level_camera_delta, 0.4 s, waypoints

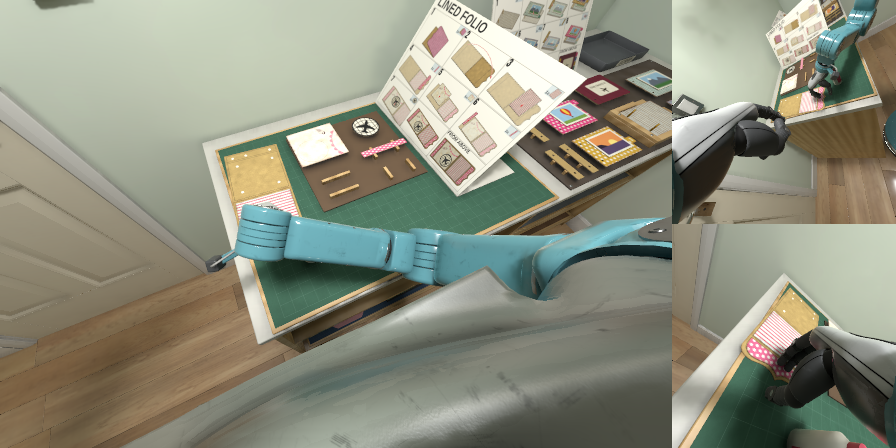R -140 501 253, 1 100 -3, -27 4 96, 37, tips 15 21 124, 21 72 125, 4 73 125. L -430 241 82, 0 100 0, -51 0 -86, 0, tips 32 -78 94, 29 -110 121, 5 -40 64. Base. Camera 532, 0 86 50, 100 0 0

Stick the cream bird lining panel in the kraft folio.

R525478555500499501514t500494500i500507500m500507500 L551538576501493500500t500500500i500500500m500500500 B500500500
